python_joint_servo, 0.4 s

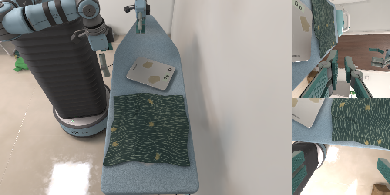R joints 8 102 98 102 -91 9, 318 -494 1166, 9 -1 -100, -2 -100 0, 120. L joints 62 -21 17 69 -76 -10, 475 -201 1076, -15 -97 -22, -9 -20 97, 12. Torso joints 428. Camera 379 -1061 1735, 8 56 -82, 99 -14 1
right.servo_j([0.143, 1.786, 1.708, 1.785, -1.591, 0.157])
right.gripper.move(0.120)
left.servo_j([1.082, -0.369, 0.291, 1.212, -1.335, -0.182])
left.gripper.move(0.012)
torso.move(0.428)

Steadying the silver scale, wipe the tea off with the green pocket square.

right.servo_j([0.486, 1.365, 1.442, 1.295, -1.708, 0.005])
left.servo_j([1.102, -0.367, 0.252, 1.225, -1.329, -0.201])
